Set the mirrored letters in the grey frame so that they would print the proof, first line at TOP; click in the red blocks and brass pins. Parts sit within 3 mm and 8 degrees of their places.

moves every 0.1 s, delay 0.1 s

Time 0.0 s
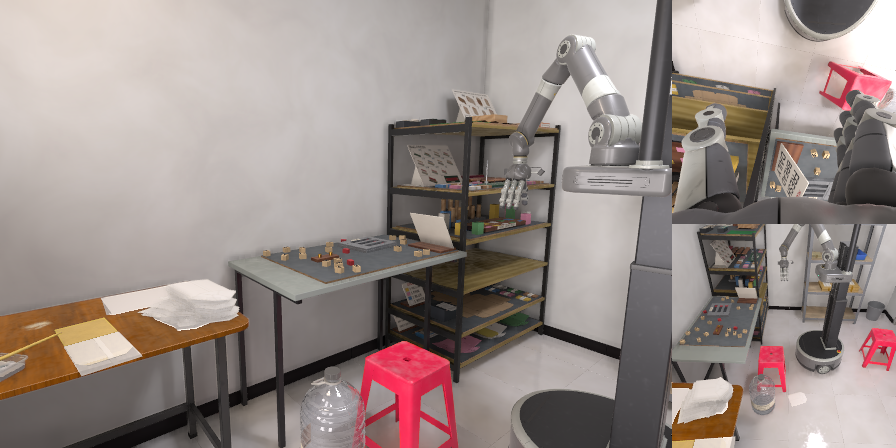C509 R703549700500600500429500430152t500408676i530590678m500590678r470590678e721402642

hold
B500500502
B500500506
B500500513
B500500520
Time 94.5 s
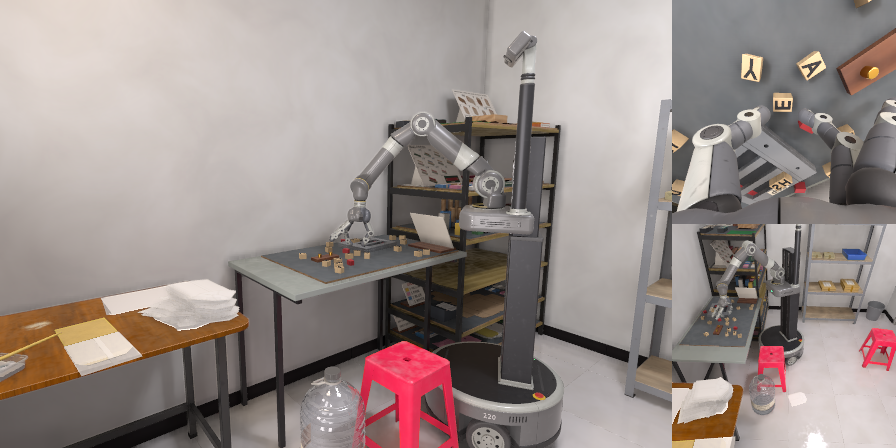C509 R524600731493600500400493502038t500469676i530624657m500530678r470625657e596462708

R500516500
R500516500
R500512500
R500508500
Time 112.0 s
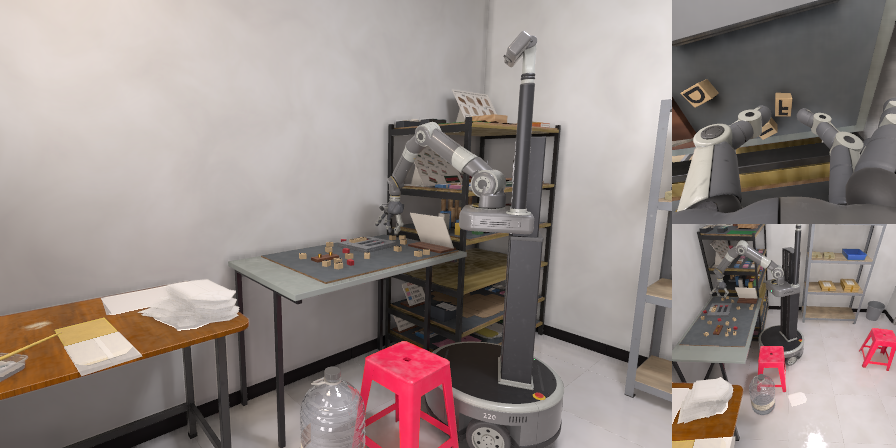C509 R582604823497600505454494589035t500470676i530625657m500528678r470624657e611471749

R500512499
R500508500
hold
R500501500
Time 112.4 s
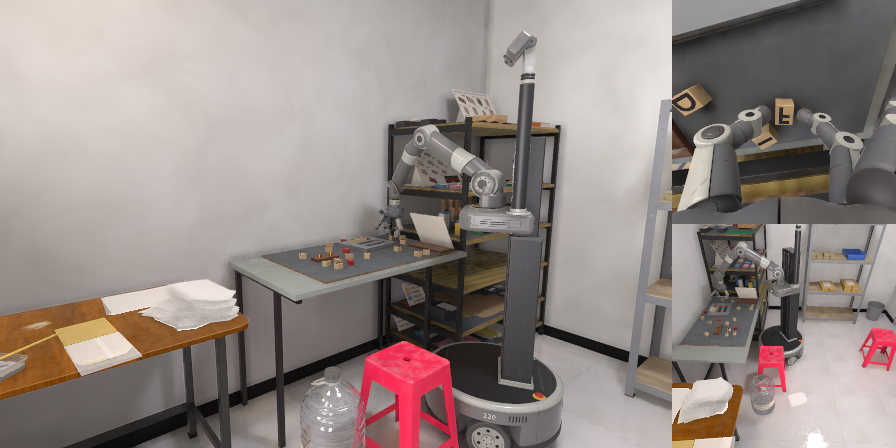C509 R582609823497600505454494589035t500470676i530625657m500528678r470624657e610474750

hold
hold
Rt500504500m500495500
Rt500505500m500494500
Rt500505500m500494500
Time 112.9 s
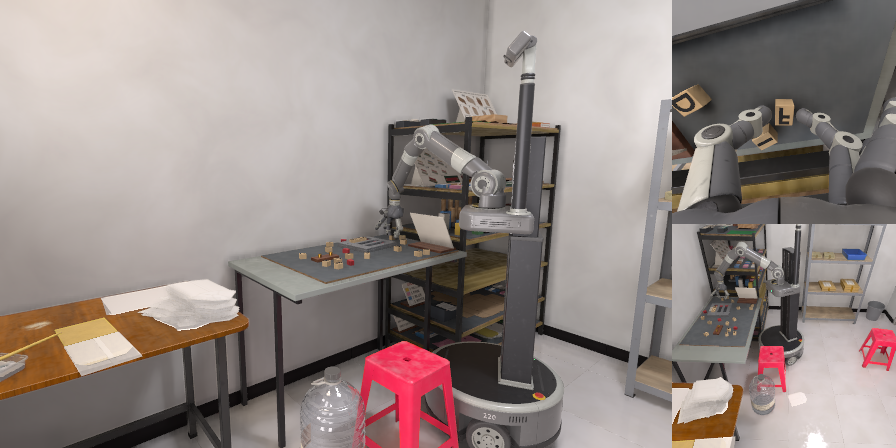C509 R581609823497600505454494589031t500472676i530625657m500526679r470624657e610474750

Rt500505500m500495500
Rt500501500m500498499
Rt500503499i500496504m500494498r500497503
R500499500i500493506r500495504
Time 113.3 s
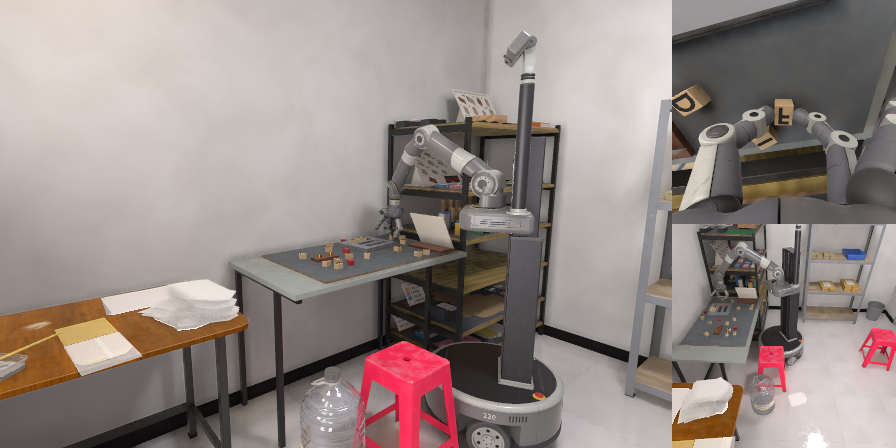C509 R581609823497600505454494589023t500475676i530625657m500522678r470624657e610474750

R500496500t500503499i500493506r500494505
R500490499500499500500t500503499i500494504r500493506
R497477497500492500500i500494504r500494505
R493467493500482500500i500494504r500493505
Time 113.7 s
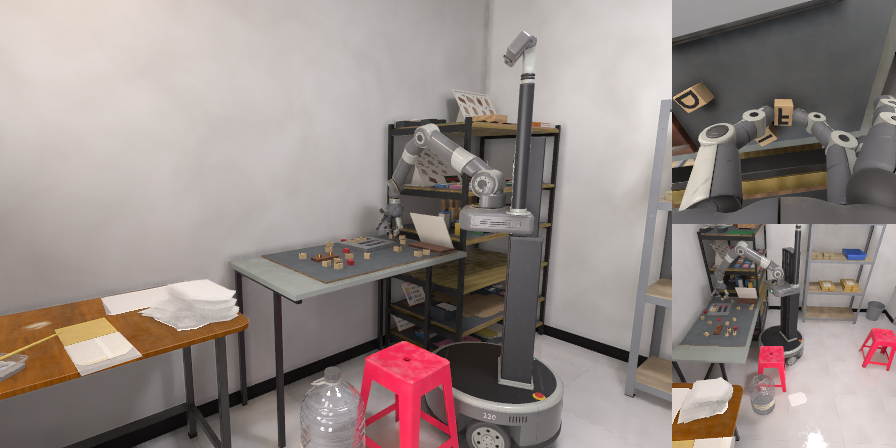C509 R581604822497600505450494586022t500476676i530615664m500521678r470616664e611471749

R488472488500471500500i500494504r500494504
R484486484500462499500r500495504
R483499484500458499500
R483507484499458500500
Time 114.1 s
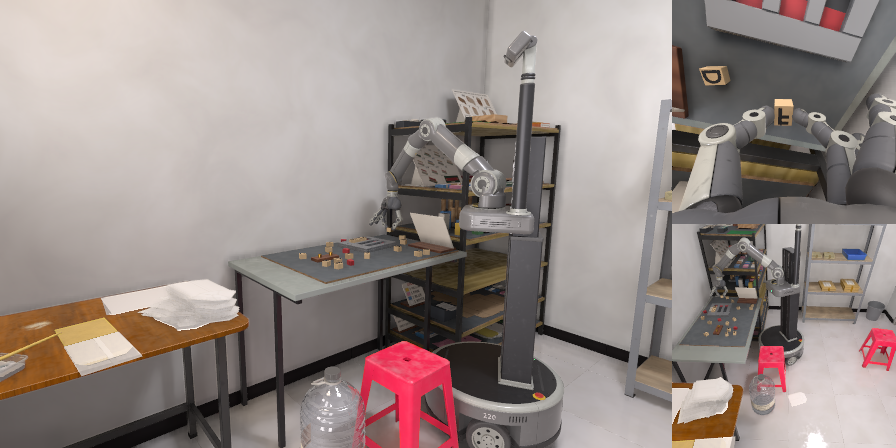C509 R575596817495600504417494555022t500476676i530610668m500521678r470611668e615465747

R485518485499463500500i500499501r500499500
R487525488500471500500r500501499
R492521493500484501500
R498513498500495501500r500499500
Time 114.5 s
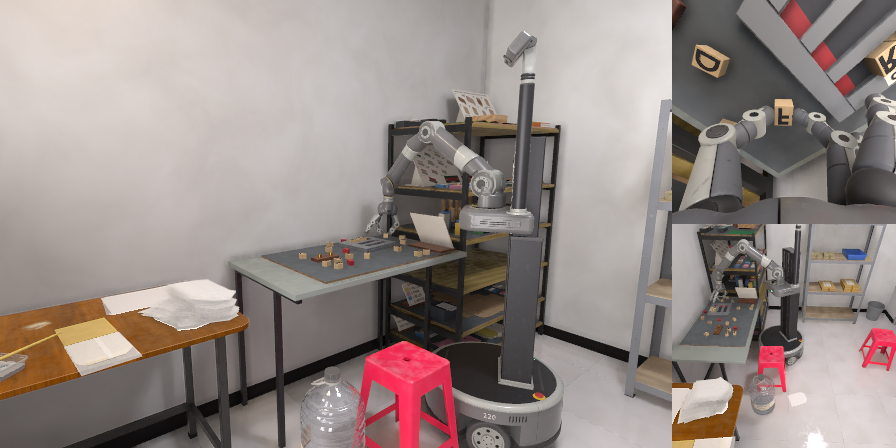C509 R569605811494600500400494506022t500476676i530609669m500521678r470610668e616469752

R501508500
R500508500
R500506500
R501503500
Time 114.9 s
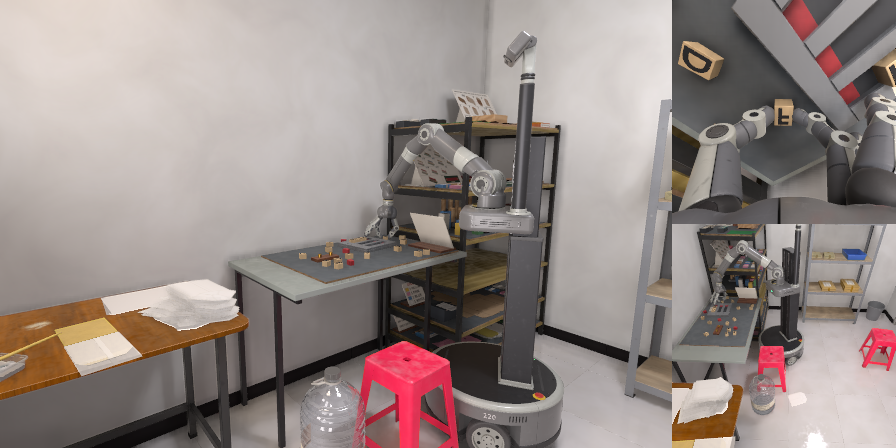C509 R569608811494600500400494505022t500476676i530609669m500521678r470608669e616471753

R501501500
hold
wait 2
Rt500502499m500498499
Rt500501500m500499500
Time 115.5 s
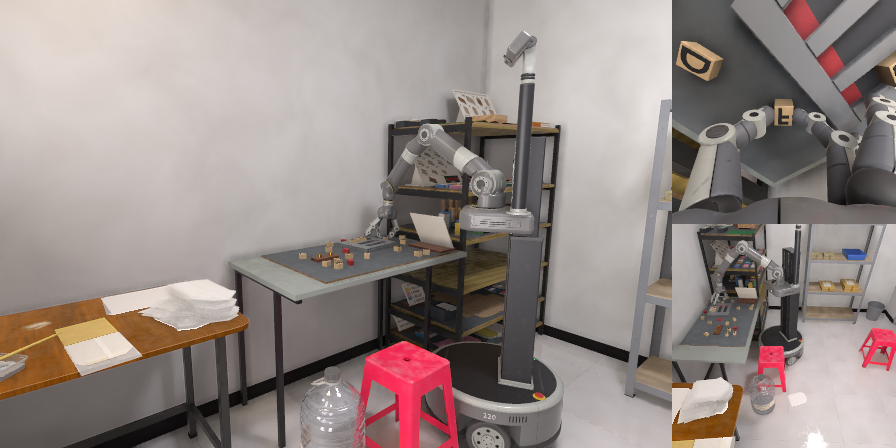C509 R569609811494600500400494505022t500476676i530609669m500521678r470608669e616471753

Rt500498500m500502500
Rt500497500m500503500
Rt500495500m500504500
Rt500497500i500501499m500504500r500501499
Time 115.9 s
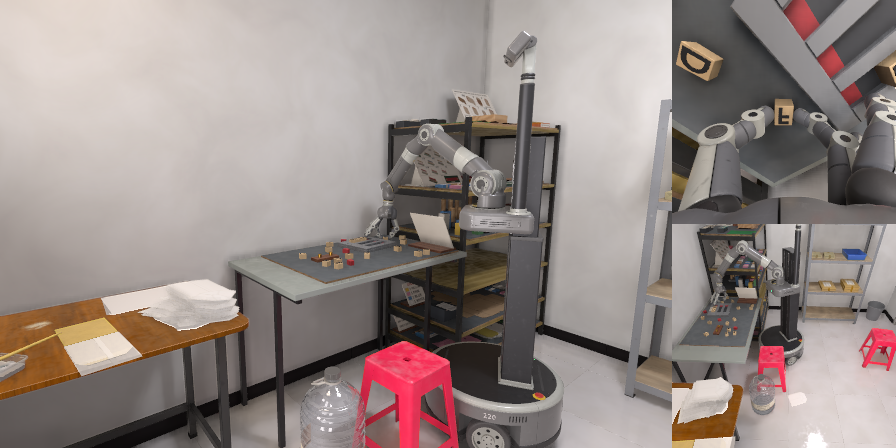C509 R569609811494600500400494505026t500474676i530609669m500523678r470608669e616471753

Ri500508494r500508495
Ri500511492r500511493
R500498500i500511492r500510493
R500494500i500508494r500508493
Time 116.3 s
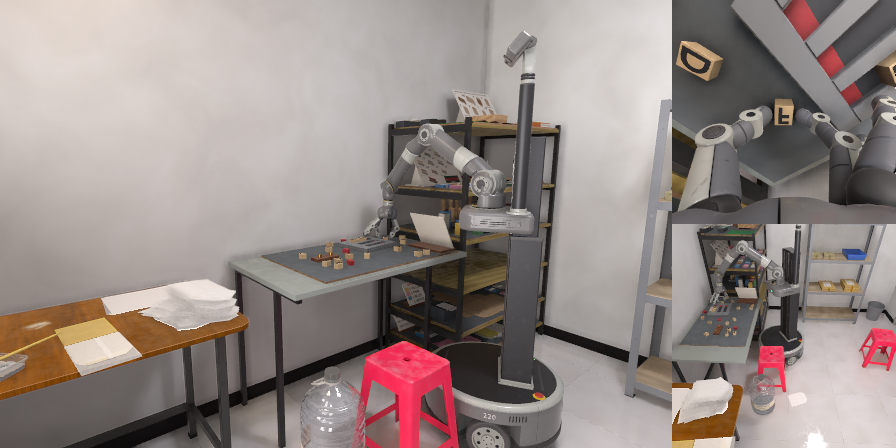C509 R569609811494600500400494505032t500471676i530617663m500527678r470617663e616471753

R500486500500505500500i500505496r500506495
R500476500500515500500i500503497
R500474499500526500500
R499482499500536500500
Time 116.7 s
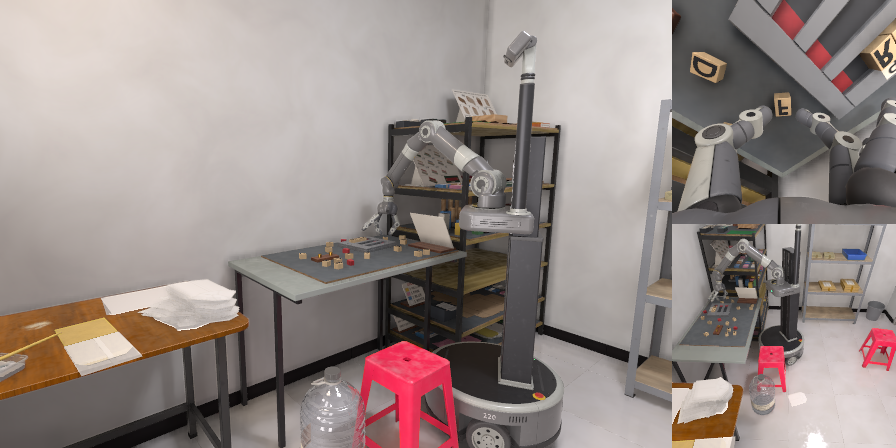C509 R569601811494600502403493521032t500471676i530623658m500527678r470624657e616468750

R500491500500541499500
R500496500500542499500
R500498499500542500500
R500500499500541500500
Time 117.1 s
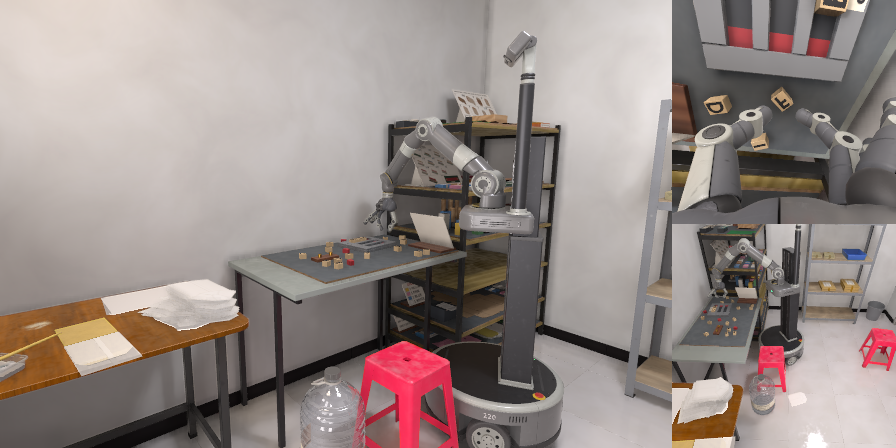C509 R569597811496600505440494580032t500471676i530624657m500527678r470624657e609465741

R500502500500539500500
R499504501500536500500
R500505500500530500500
R500505500500523500500
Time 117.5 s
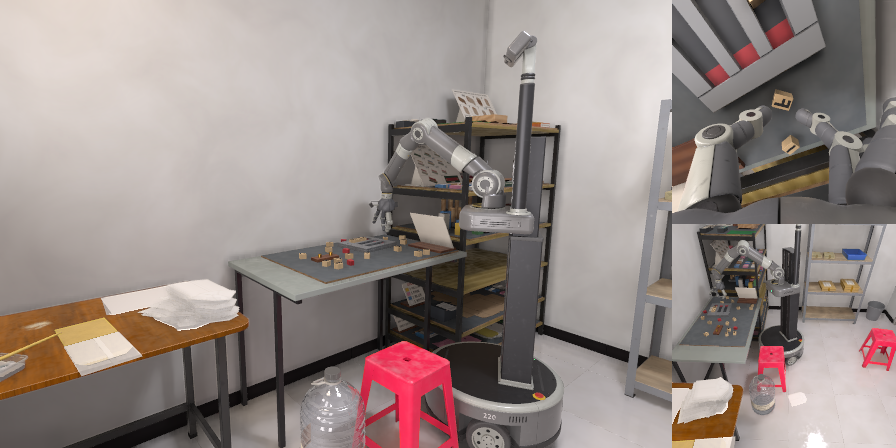C509 R569598811499600506486494599032t500471676i530624657m500527678r470624657e604468737

R500505500500514500500
R499504500500507500500
hold
hold
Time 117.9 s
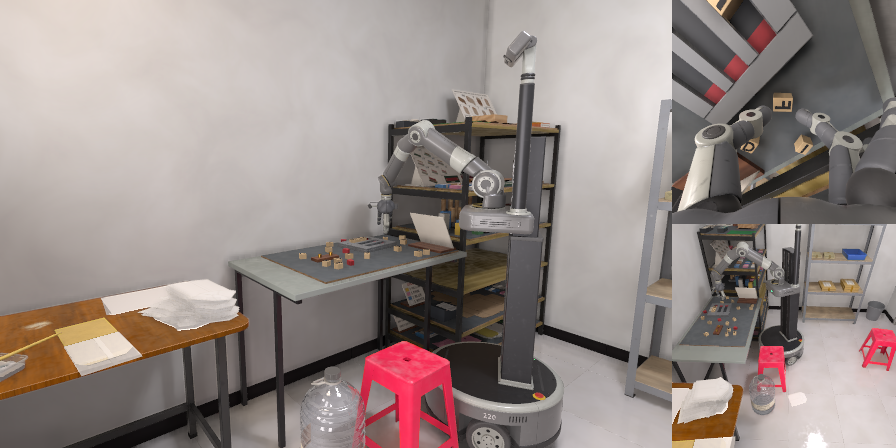C509 R569600811500600506506494600032t500471676i530624657m500527678r470624657e600470735

R501507500500500500500t500496500m500504500
R500514500
R500517500t500496500
R500515500
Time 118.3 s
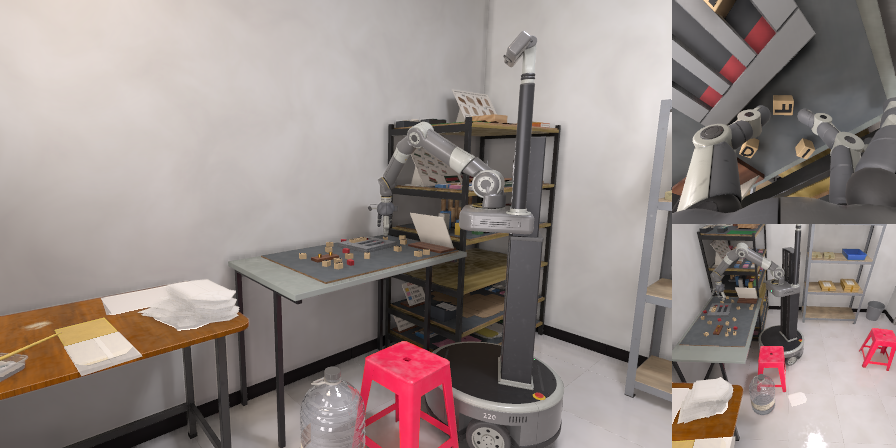C509 R569604811500600506506494600038t500469676i530624657m500530678r470624657e599472736

R500512500501500500500
R500508499
R500504499
hold
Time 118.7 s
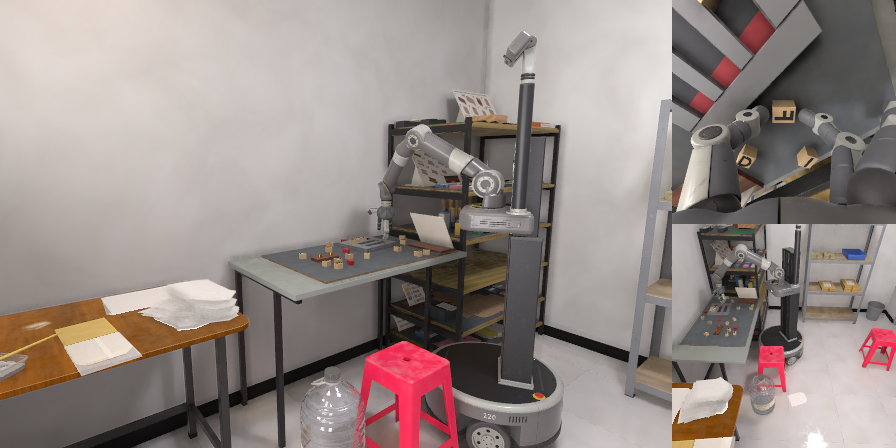C509 R569609811500600506506494600040t500467676i530624657m500531678r470624657e598475738

hold
hold
Rt500504500m500495500
Rt500505500
Rt500505500m500495500
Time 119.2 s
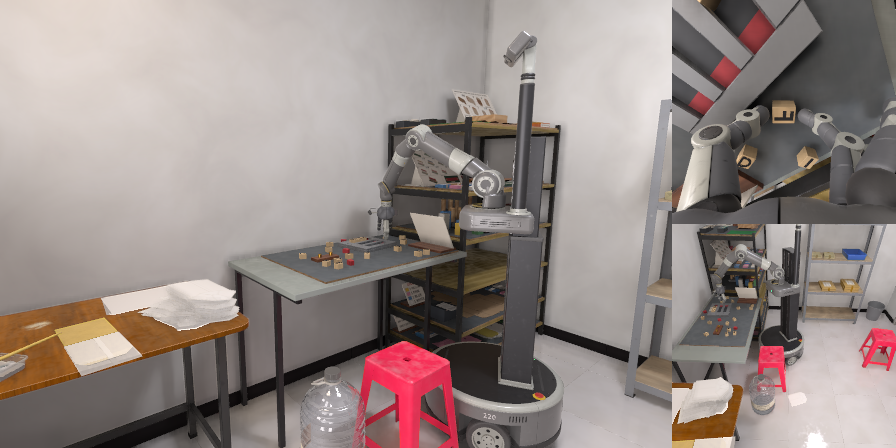C509 R569609811500600506506494600035t500469676i530624657m500527678r470624657e598475738

Rt500505500m500495500
Rt500501500m500498500
Rt500503499i500497503m500494498r500496503
R500499500i500495505r500494505
R500495500t500504499i500493506m500494498r500492506e498499496
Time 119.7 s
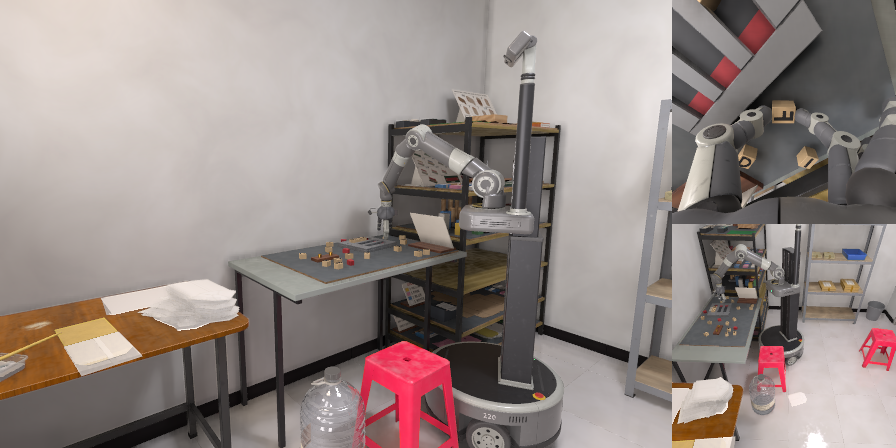C509 R569609811500600506506494600029t500472676i530623658m500524678r470622659e598475738

R499489499i500492506m500495499r500492506
R493476497500495500500i500495504r500492506
R486465495500488500500i500494504r500494505
R470468489500475500500i500494504r500496503
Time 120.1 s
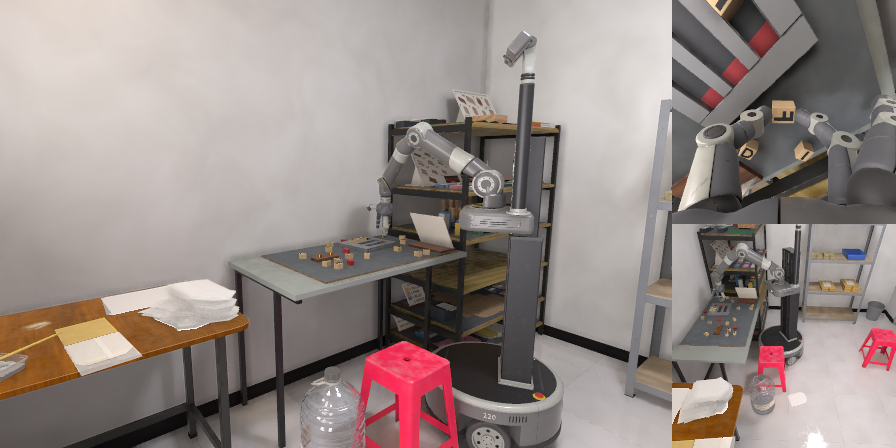C509 R566599810499600507497493600028t500473676i530615665m500524678r470612667e600470734

R457480484500463499500
R454493484500461499500
R459502486500465500500
R470509490500474500500
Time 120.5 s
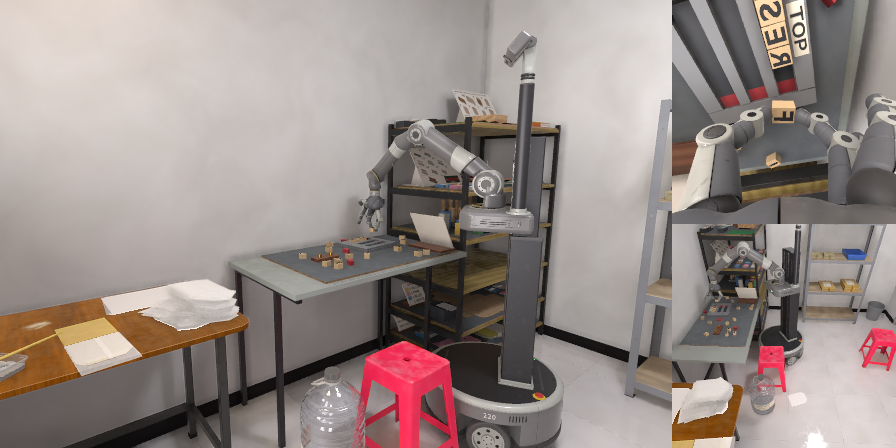C509 R547594803497600506445493583028t500473676i530610668m500524678r470610669e599470733

R481513493500485500500
R492511496499493501500
R498506499
hold
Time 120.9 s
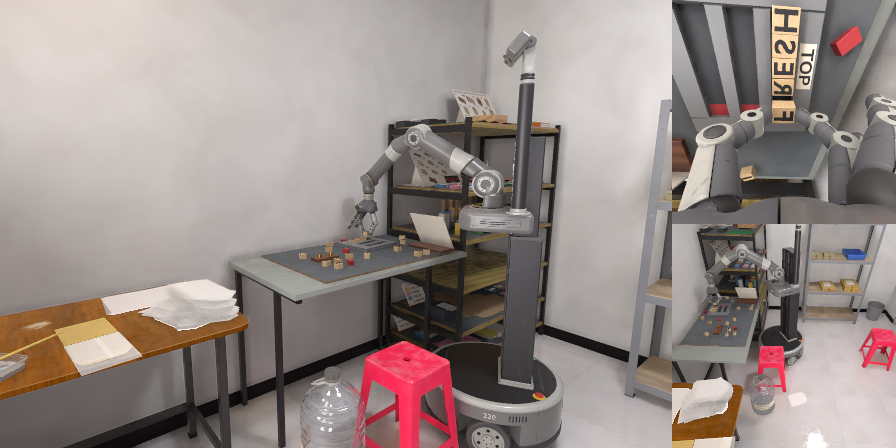C509 R542598801496600504433494574028t500473676i530610668m500524678r470610669e597474735

hold
R500500500
R500500500
R500501500t500502499m500496499r500499500
R500504500t500501500m500499500r500499500
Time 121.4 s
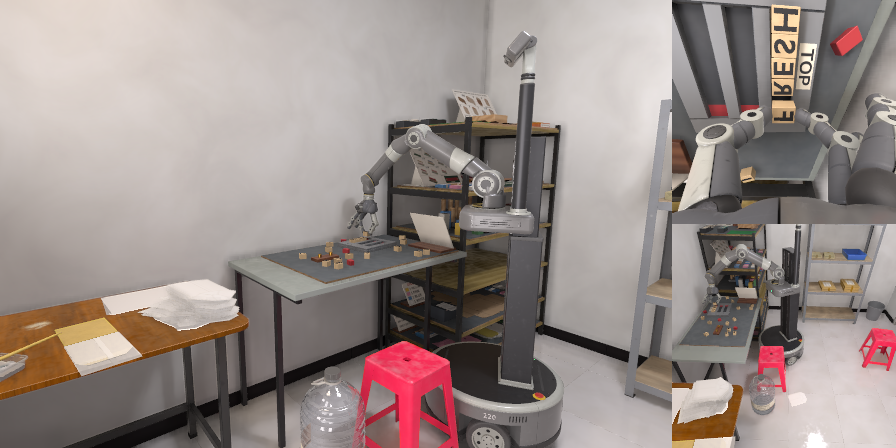C509 R542599801495600504433494574028t500473676i530610668m500524678r470610669e597474735

R500508499501500500500r500501500
R500511499t500501500m500499500r500501500
R500512499
R499510499
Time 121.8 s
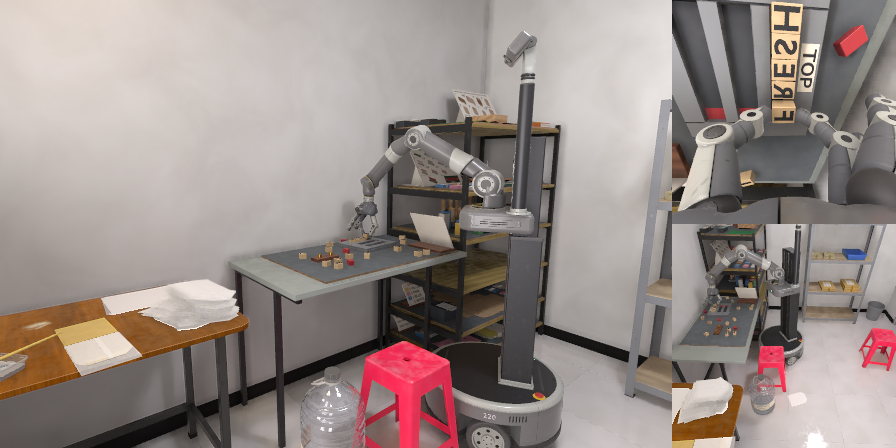C509 R542602801495600505433493574029t500472676i530610668m500525679r470610668e596475736

R498507498
hold
hold
Rm500498499
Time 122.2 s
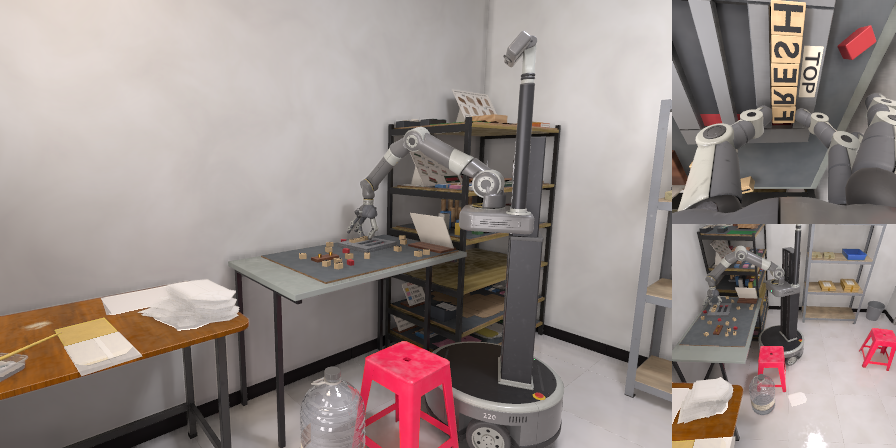C509 R541605800495600505433493574029t500472676i530610668m500525679r470609669e595477736

Rt500502500
Rt500497500m500502499
Rt500496499m500504499
Rt500495499
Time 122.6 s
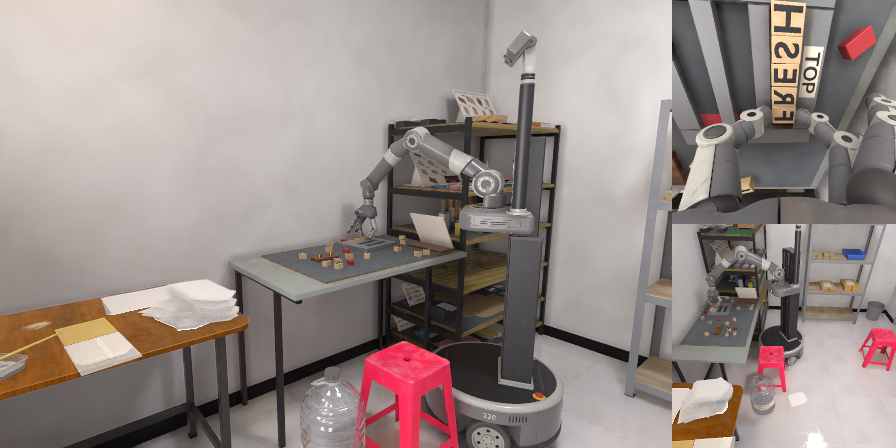C509 R541605800495600505433493574030t500472676i530610668m500525678r470609669e595477736

Rt500496500m500503500
Rt500498500
R500496500m500500501
R499491499500498500500
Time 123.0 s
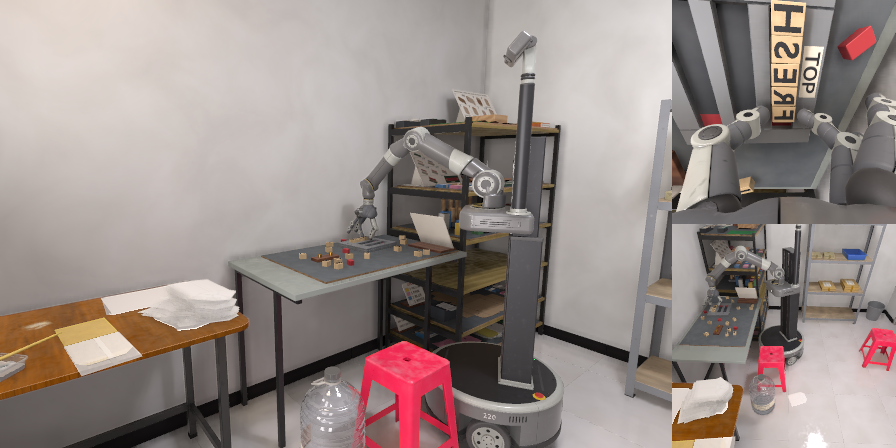C509 R541605800495600505433493574038t500468675i530610668m500529678r470609669e595477736

R493484493500488499500t500501500i500507495m500501500r500507495
R486481486500477499500i500510492r500511492
R479484480500467500500i500511491m500501500r500512491
R476491476499460500500t500500501i500508494r500508493
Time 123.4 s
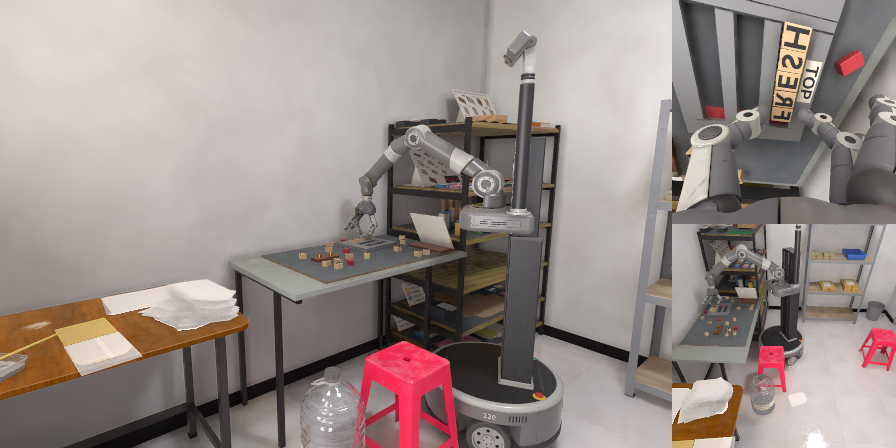C509 R538599797495600505421493560038t500468675i530615664m500530678r470615665e597474735

R474495475499458500500r500505496
R473497475500458500500i500503498r500503497
R473498475500458500500r500505496
R474499475500458500500i500501499
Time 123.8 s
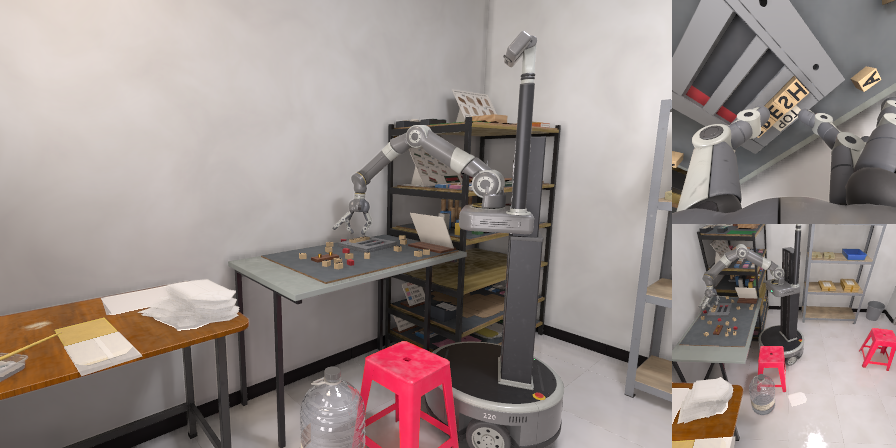C509 R525596785494600500400494493039t500468676i530624658m500530678r470621660e597475736

R474500475500458500500r500503497
R474499475500459500500
R474500475500458500500
R473500475500458500500
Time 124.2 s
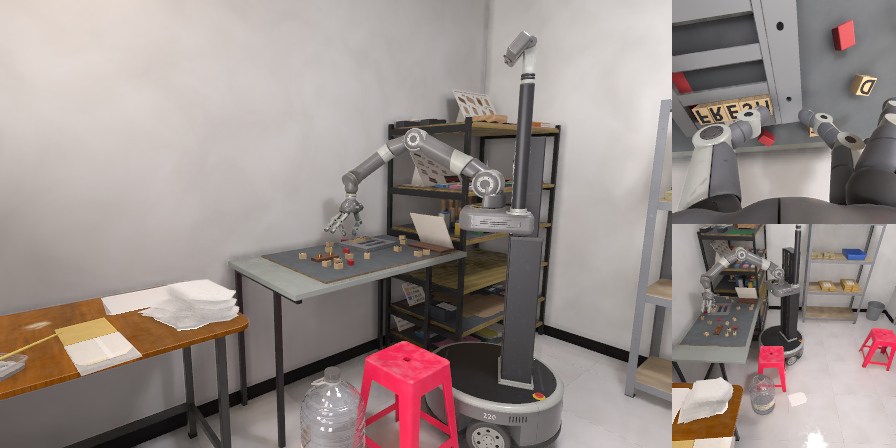C509 R515596775495600497420494440039t500468676i530624657m500530678r470624657e595479737

R474501474499458500500
R473501474499458500500
R474502475500459500500
R474503475500459500500
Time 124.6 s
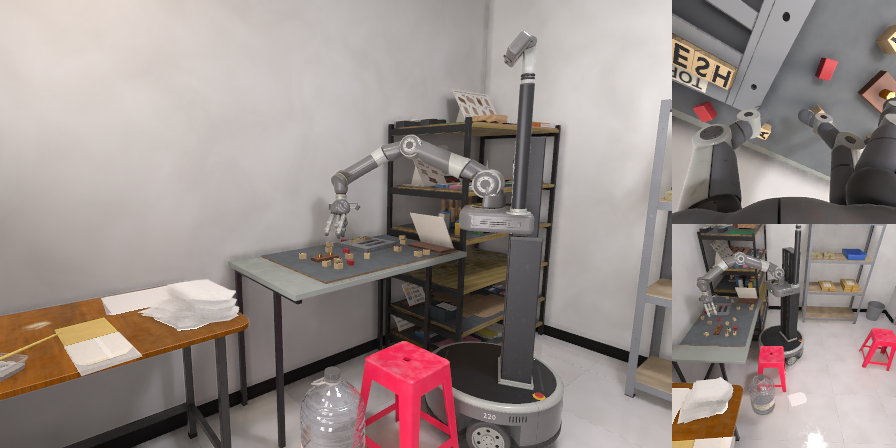C509 R501596762499600494481494402039t500468676i530624657m500530678r470625657e587491735

R476503477500462500500
R478504480500466500500
R484507484500474501500
R489509488500482501500
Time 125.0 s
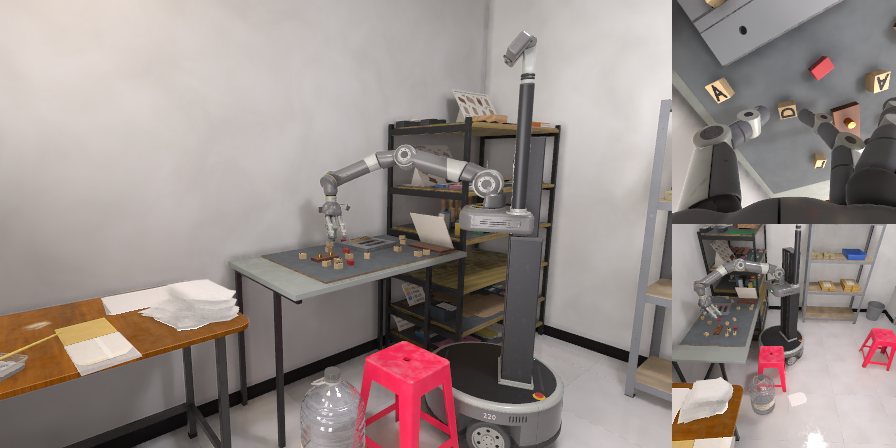C509 R492597754503600494532494405039t500468676i530624657m500530678r470625657e581500731

R495506495500491500500
R498504499
hold
R500501500
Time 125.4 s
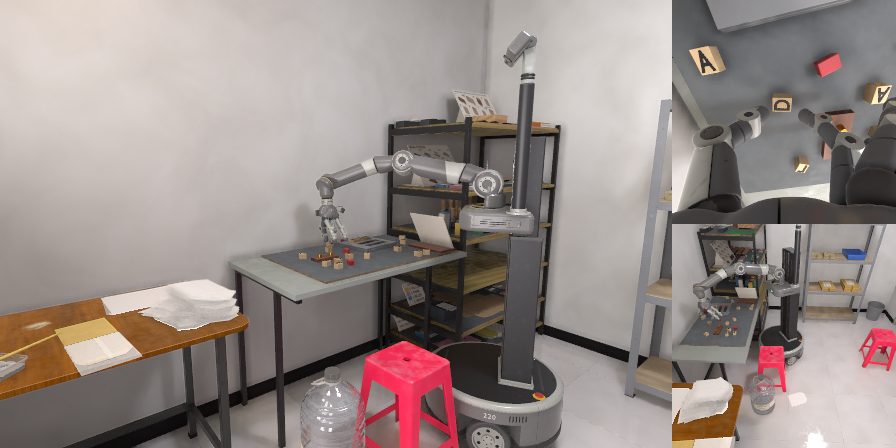C509 R489600750504600495547494412039t500468676i530624657m500530678r470625657e579505729

hold
hold
R500506501t500499500m500501500
R500512501
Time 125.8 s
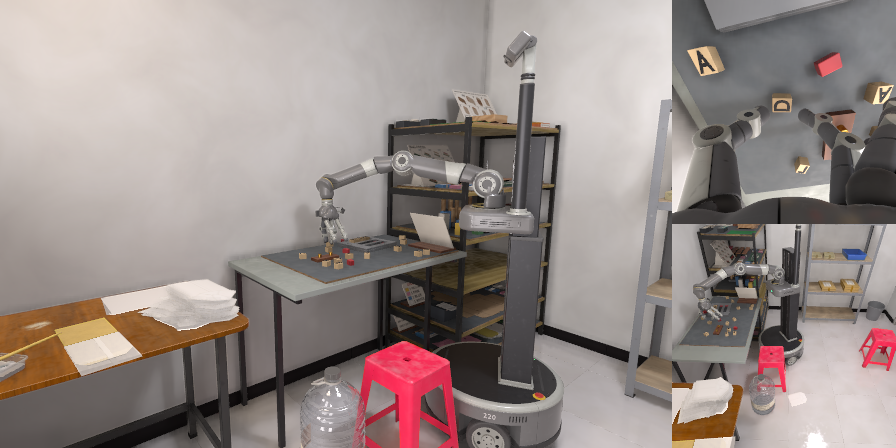C509 R489601750503600495547494412039t500468676i530624657m500530678r470625657e579506729

R499516500
R499515500
R501513500
R500508500
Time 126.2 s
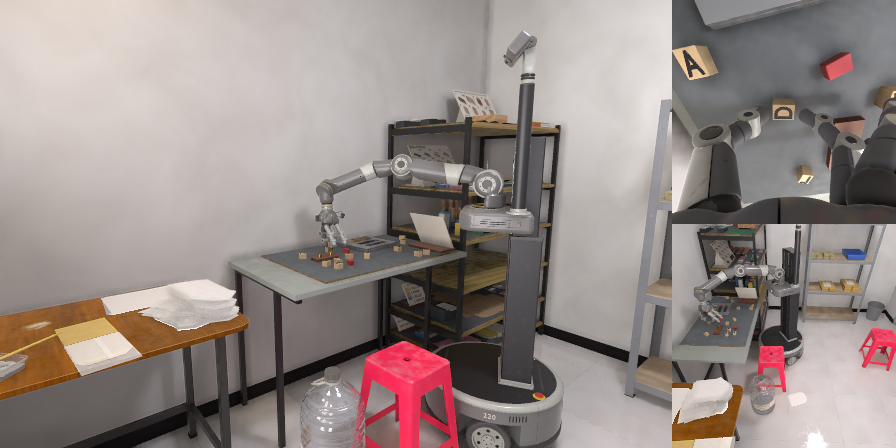C509 R489607751504600495547494412040t500467676i530624657m500531678r470625657e578510729

hold
R500501500
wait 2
Rt500505500m500495500
Rt500506500
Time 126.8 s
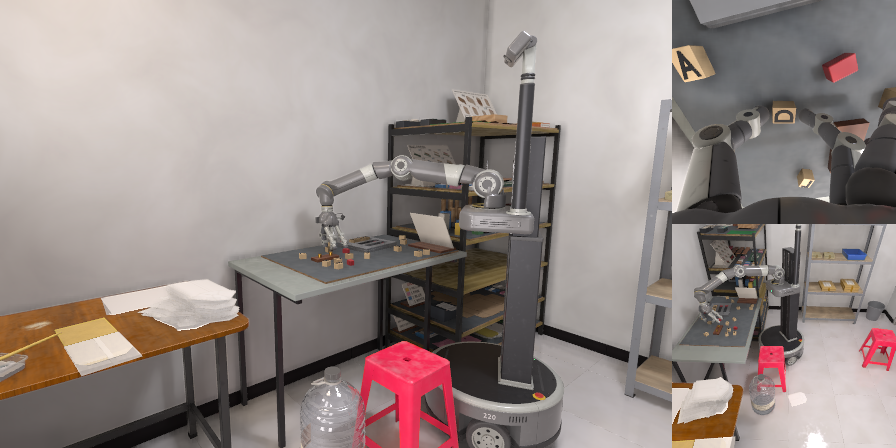C509 R489609751503600495547494412040t500467676i530624657m500531678r470625657e578511729

Rm500495500
Rt500505500m500495500
Rt500504499i500498502m500495499r500498502
Ri500493506m500495498r500493506
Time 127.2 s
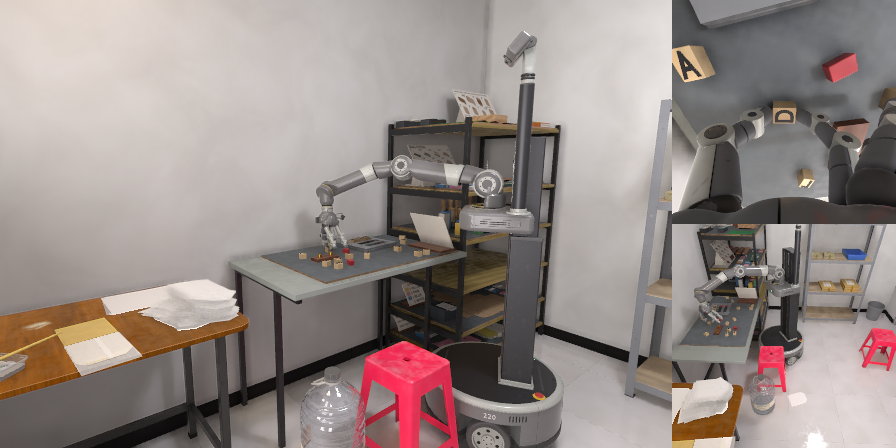C509 R489609751503600495547494412029t500473676i530624657m500526678r470625657e578511729

R500499500t500504499m500494498r500493506
R500496500i500493506r500492506
R501490501500501501500i500494505r500493505
R506479503500510501500r500493505
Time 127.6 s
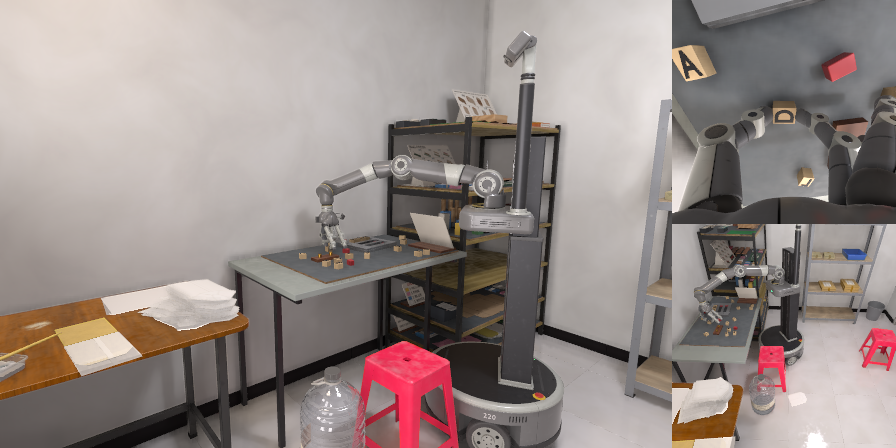C509 R489608751503600495547494412028t500474676i530617663m500525678r470616664e578510729

R511470506500520500500i500499500r500494504
R517474509500531500500
R521483510500539499500i500501499
R522489512500542499500i500495503
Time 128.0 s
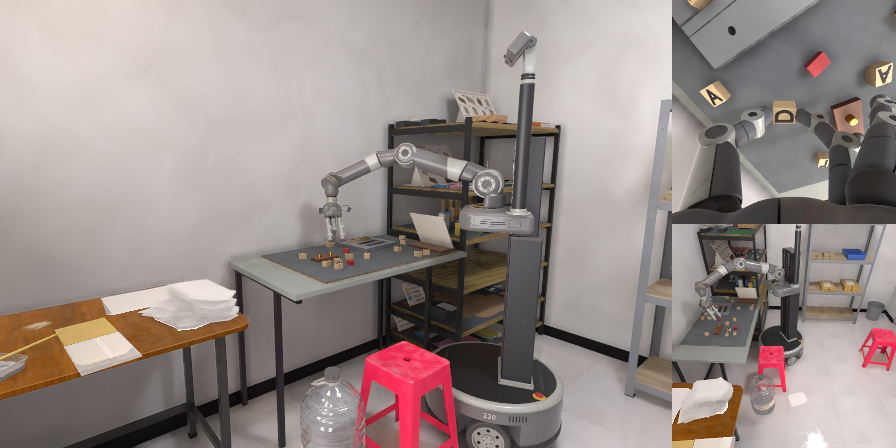C509 R495597754500600494511494401028t500474676i530614665m500525678r470610668e583496732

R522492512500543500500
R523495512499543500500
R523496511499543500500
R522497512500542500500e510477491
